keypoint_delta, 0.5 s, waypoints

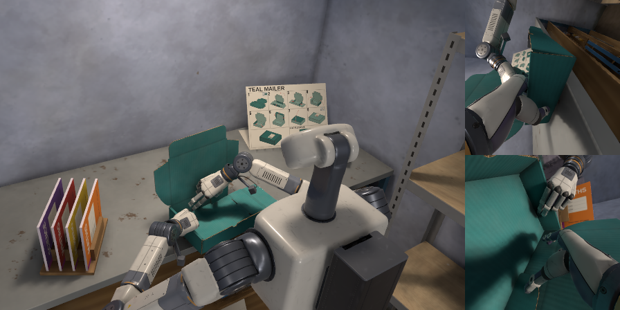R -27 1032 1284, -35 87 36, -72 0 -70, 96, tips 19 -13 122, 24 106 124, 6 106 126, -10 40 66, -22 39 60. L -92 1054 1150, -24 71 66, -84 19 -51, 3, tips 15 -33 123, 23 -51 126, 6 -51 125, -10 -44 56, -22 -42 51. Base. Camera 1923, 4 54 84, 100 -8 0

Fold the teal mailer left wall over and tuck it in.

R557475482499500500500500499t495500501i500500500m500500500r500500500l500500500 L499500500506501501498503497t505463481i495521489m499517489r500501500l501500500 B500500500
